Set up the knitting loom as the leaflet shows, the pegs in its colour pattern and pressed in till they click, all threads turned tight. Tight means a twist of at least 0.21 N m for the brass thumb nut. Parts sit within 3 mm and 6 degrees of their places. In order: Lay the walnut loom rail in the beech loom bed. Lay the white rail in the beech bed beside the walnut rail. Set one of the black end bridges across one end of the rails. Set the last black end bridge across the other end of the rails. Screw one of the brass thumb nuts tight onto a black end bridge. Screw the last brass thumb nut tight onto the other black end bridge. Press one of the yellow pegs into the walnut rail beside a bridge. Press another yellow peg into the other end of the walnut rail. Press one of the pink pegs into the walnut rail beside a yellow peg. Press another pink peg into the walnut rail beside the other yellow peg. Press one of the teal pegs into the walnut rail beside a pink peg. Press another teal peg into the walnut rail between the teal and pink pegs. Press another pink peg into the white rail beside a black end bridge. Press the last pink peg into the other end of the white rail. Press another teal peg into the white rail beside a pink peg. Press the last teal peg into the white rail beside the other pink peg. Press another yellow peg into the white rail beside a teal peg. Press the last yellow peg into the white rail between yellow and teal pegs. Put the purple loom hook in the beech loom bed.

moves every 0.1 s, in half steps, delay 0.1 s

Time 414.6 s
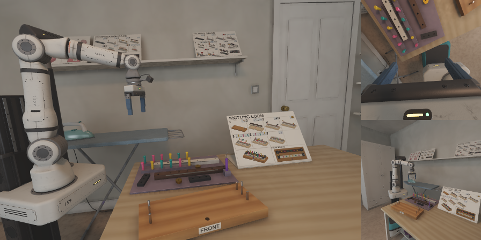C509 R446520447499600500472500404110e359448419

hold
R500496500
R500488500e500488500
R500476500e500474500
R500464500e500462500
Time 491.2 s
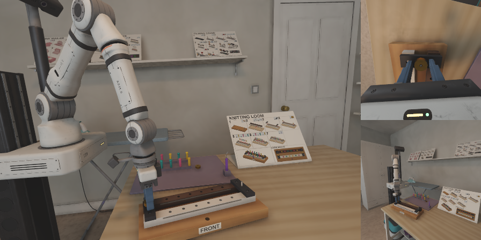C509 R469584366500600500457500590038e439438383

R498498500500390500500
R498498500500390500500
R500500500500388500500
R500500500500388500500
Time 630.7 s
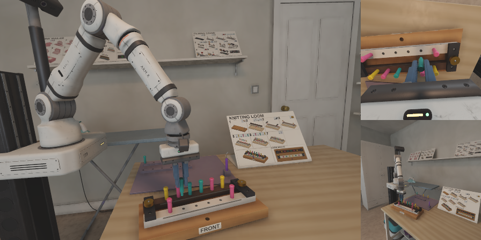C509 R495571365500600501403500476015e442439388

hold
R500500500
hold
hold
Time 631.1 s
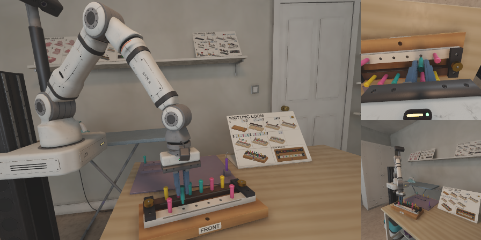C509 R496575364500600500403500476015e444442387

R500506500
R500512500
R500520500
R500522500
R500520502
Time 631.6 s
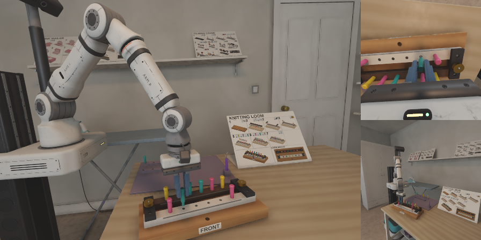C509 R496577364500600500403500476015e445444387

R500514500
R500508500
hold
hold
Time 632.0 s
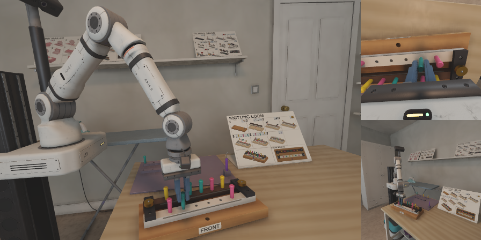C509 R496581364500600500403500476015e446446386

R500510500
R500516500
R500520500
R500518500
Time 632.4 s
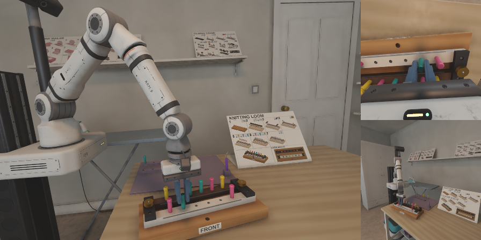C509 R496582364500600500403500476015e447446386

R500520500
R500520500
hold
R500514500
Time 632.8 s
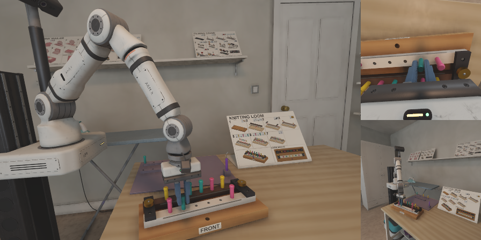C509 R496583364500600500403500476015e448448386

R500508500
R500504500
R500502500
hold
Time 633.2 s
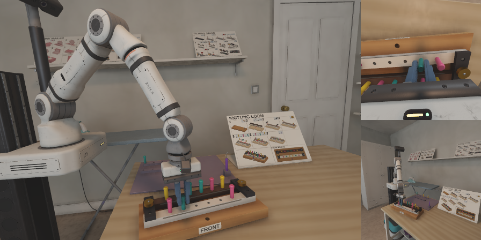C509 R496583364500600500403500476015e448447386

hold
R500502500500500500511
hold
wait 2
R500486500
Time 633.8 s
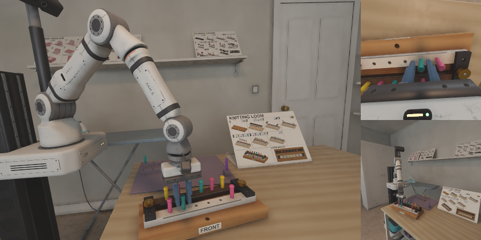C509 R496583364500600500403500476026e448448386

R500466500
R494452510
R485454529
R471468559
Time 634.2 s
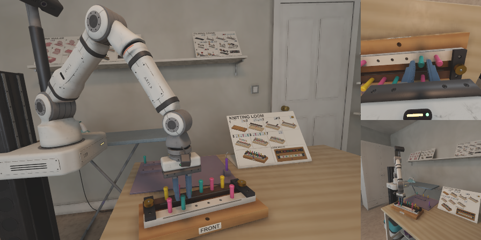C509 R496578364500600500403500476026e445443387

R460488586
R450500605
R446504613
R444504615
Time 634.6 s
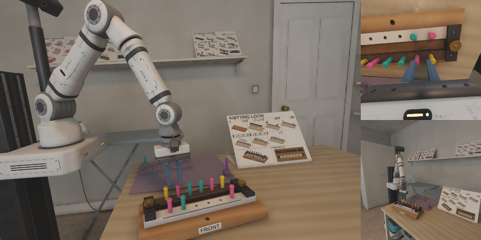C509 R488574381500600500403500476026e442435396

R445506617
R445506617
R445506617
R445506617
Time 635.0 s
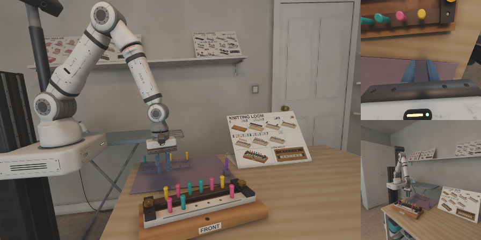C509 R476575405500600499403500476026e440430411

R445504617
R445504617
R445506617
R445506617
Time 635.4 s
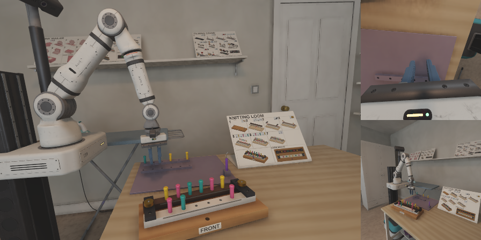C509 R465576429500600499403500476026e437428427

R445504617
R445504617
R445506617
R446508615502500501500
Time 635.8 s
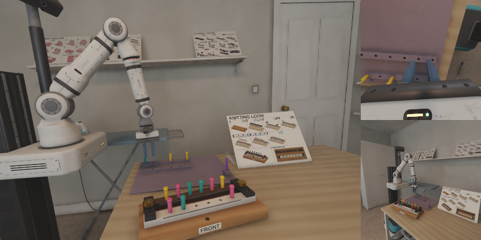C509 R453577453500600499403500476026e432428445

R451510607
R459518584
R474530554
R490528527
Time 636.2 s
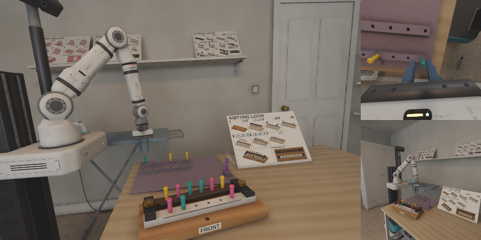C509 R443579475500600499403500476026e425430461

R499516511
hold
hold
R500500500
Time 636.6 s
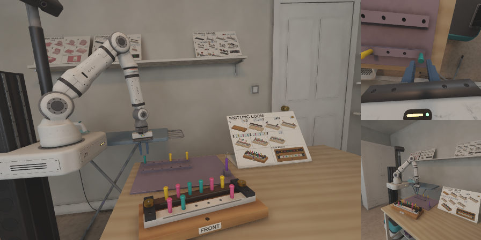C509 R442583478500600500403500476026e426433466

R500510498
R499526496
R501538496
R501538498
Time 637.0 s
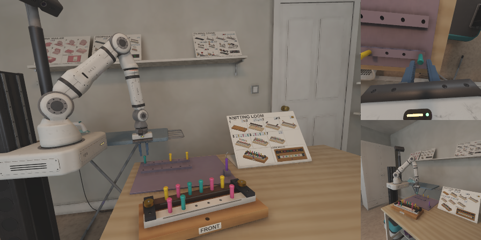C509 R441586478500600500403500476026e428435467

R500528500
R500514500
hold
hold
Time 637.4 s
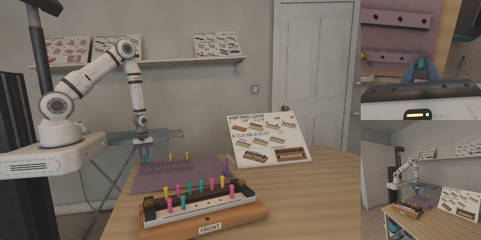C509 R442592478500600500403500476026e431440469

R500498500500500500475
hold
hold
hold
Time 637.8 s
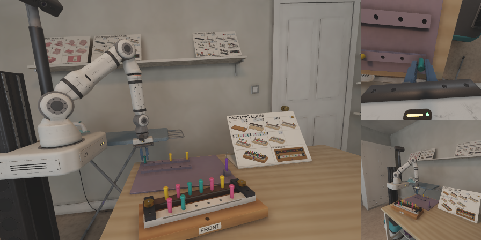C509 R442591477500600500403500476016e431440469

hold
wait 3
R498478500
R500458498
R509454485
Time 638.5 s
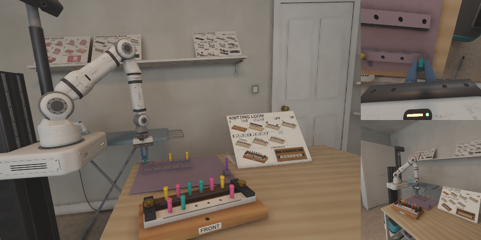C509 R442590478500600500403500476015e430439469

R524464471
R545472448
R561476423
R573478405
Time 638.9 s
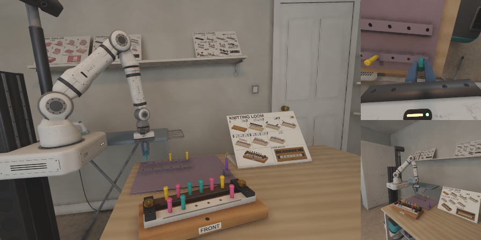C509 R447582472500600500403500476015e429432460

R580480399
R581480397
R581478397
R583478397
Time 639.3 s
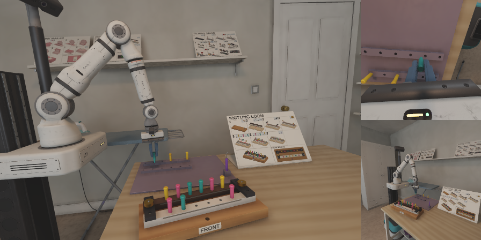C509 R462578452499600501403499476015e436430442

R583478397
R581478397498500499500
R581478397
R581478397
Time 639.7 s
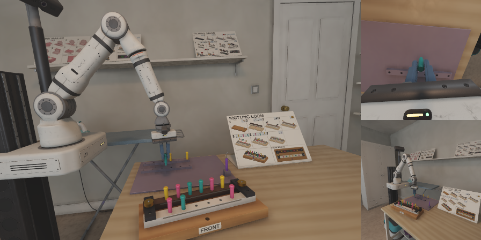C509 R479573430500600501403500476015e439430426

R581478397
R581478397
R582478399
R582478399
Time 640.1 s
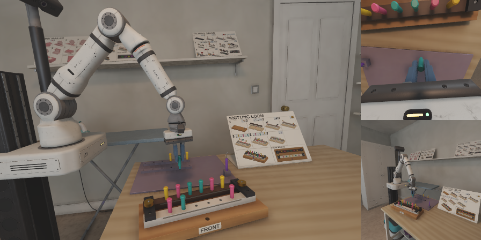C509 R496569409500600500403500476015e443433413

R582480399
R579486398
R578494400
R572516410
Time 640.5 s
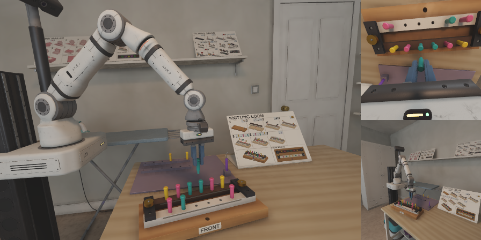C509 R513565388500600500403500476015e448441402

R560536425
R538550453
R517546479
R505528495
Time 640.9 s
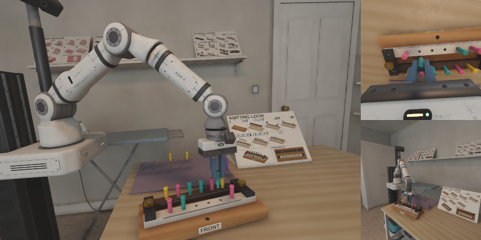C509 R526571372499600501403500476015e455455394

R500510500
hold
hold
hold
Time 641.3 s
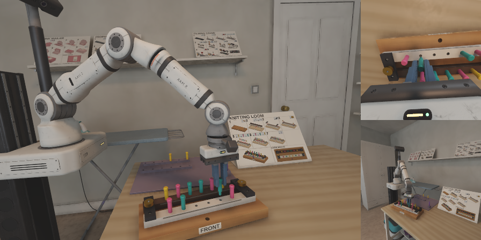C509 R526575371500600500403500476015e457458393

hold
R500506500
R502514501
R502520501
R500522502
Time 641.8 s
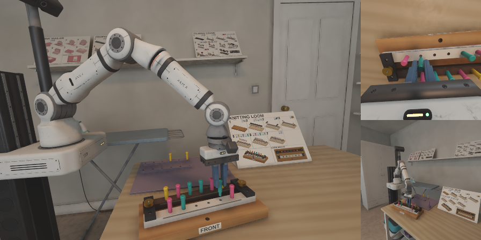C509 R526576371500600500403500476015e457458393

R498520500
R498516500
R500508500
hold
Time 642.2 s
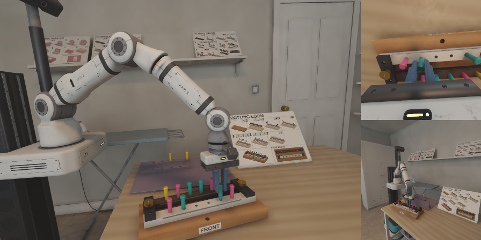C509 R526580371500600500403500476015e458461393

hold
R500508500
R500516500
R500520500
